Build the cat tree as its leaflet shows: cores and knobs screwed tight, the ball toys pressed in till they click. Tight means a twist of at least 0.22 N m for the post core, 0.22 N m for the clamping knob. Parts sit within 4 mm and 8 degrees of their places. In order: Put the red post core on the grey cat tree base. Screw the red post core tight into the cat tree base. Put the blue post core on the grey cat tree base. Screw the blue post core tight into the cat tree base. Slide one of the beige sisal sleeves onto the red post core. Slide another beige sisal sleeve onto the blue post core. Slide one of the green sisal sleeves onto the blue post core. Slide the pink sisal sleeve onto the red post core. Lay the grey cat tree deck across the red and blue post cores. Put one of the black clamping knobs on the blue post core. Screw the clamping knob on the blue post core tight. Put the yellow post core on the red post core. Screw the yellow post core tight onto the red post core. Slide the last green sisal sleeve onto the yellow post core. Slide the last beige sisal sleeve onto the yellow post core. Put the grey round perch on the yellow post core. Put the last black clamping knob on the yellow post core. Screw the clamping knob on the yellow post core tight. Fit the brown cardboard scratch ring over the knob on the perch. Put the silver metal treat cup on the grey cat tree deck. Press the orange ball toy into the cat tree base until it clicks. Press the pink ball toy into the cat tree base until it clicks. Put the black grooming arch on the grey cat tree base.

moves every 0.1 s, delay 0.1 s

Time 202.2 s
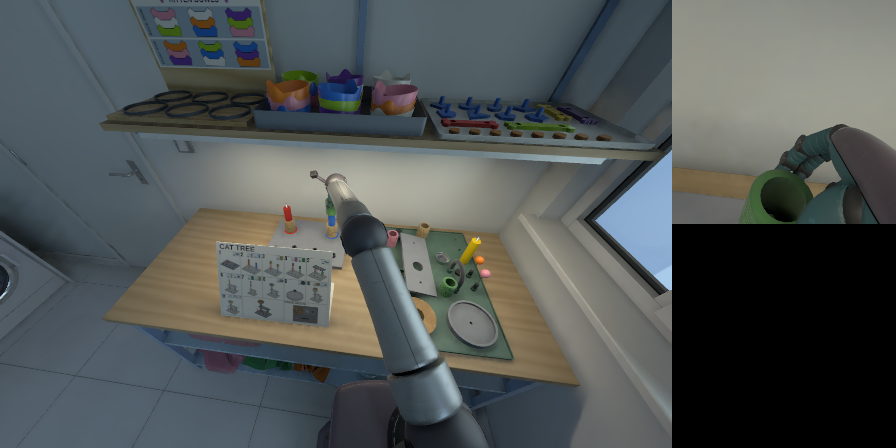C544 R495660449472595514545500589046t515516624i524577625m506577625r489543556l478541551e514590330

R501506499
R501516498
R501529499
R501537499t501519497
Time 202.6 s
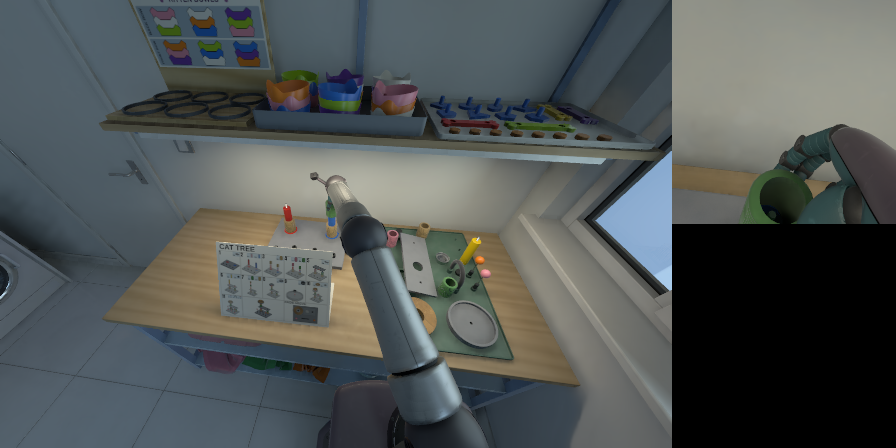C544 R495662449472595515545500589048t514515625i524578626m505577625r489543556l478541551e514591330

R501537498t501520497i499492499
R501532498t501521496m500490497
R501524498i499491498
R501517498t501516497i500493499m500492498
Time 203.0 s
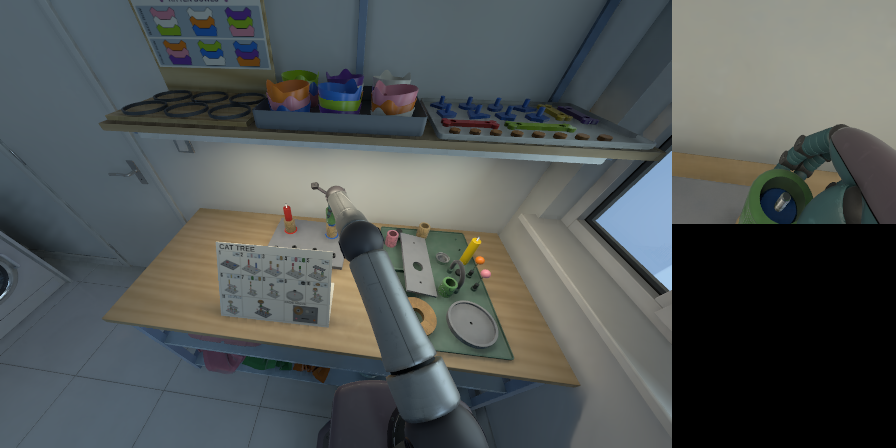C544 R495674448472595514545500589048t514515625i524578626m505578625r489543556l478541551e513598332

Rt500505500i500497500m500497500
R501504499t500499500i500501500m500501500
Rt500497500i500503500m500503500
Rt500496500i500505500m500505500
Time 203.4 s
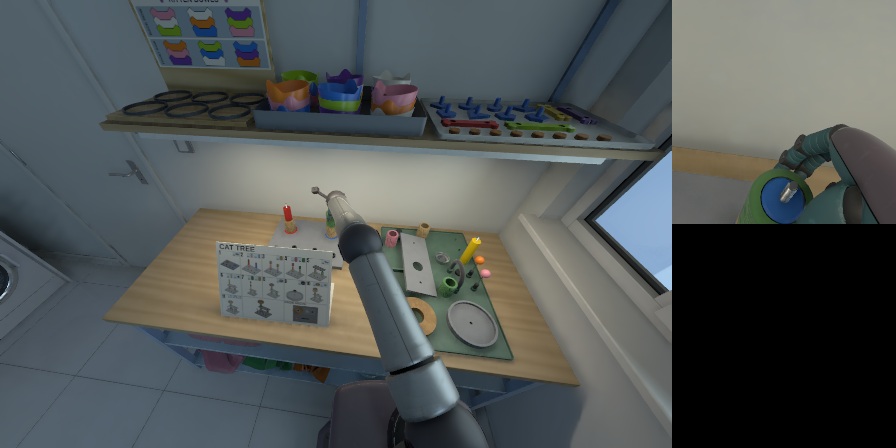C544 R495677449472595515545499589051t514513625i524579626m505579625r489543556l478541551e513599333

Rt500492500i499508500m500509500r500498503l501499504
Rt501494500m501506500r500499503l500499503
Rt501497500i500503500r500498506l501498505
Rr500499503l500499503
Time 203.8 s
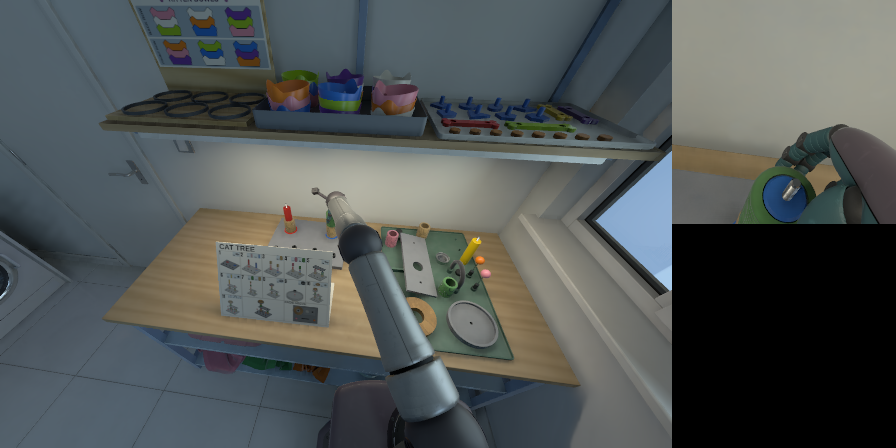C544 R495678449472595515545500589066t515506625i524587626m506587625r490542559l478540554e513599332

hold
Rr500500502l501500502
hold
Rr500500502l501500502
Rr500500502l500500502
hold
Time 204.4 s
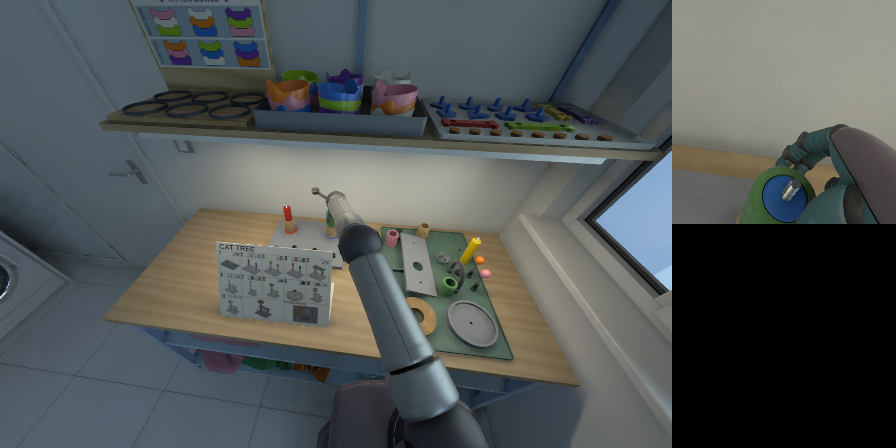C544 R495678449472595515545500589066t515506625i524587626m506587625r490541565l478539559e513599332

Rr500500502
Rr500499501
R501497498
R501488498r500499501
R502477498i500501500m500501500
R509461497501499501500
R520454496501499502500
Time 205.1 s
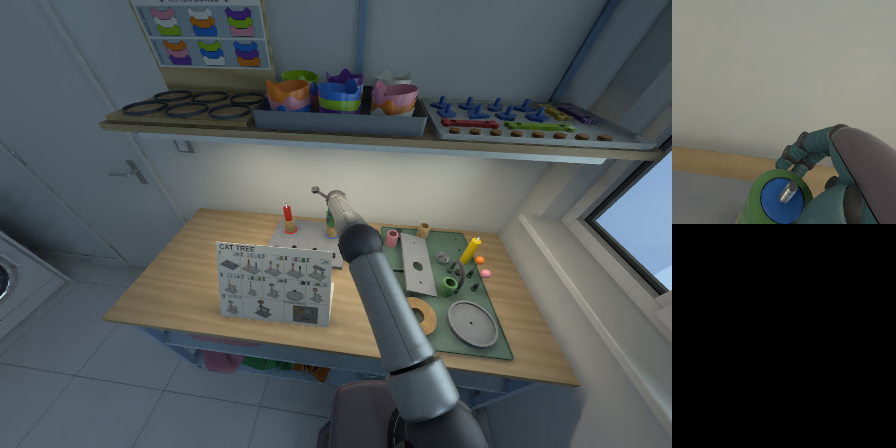C544 R495674448472595515545500589067t515506625i524587626m506588625r490540566l478539559e514596331

R541465493502497504500
R560484490502496506500
R574503488503495508500
R580513487503495509500
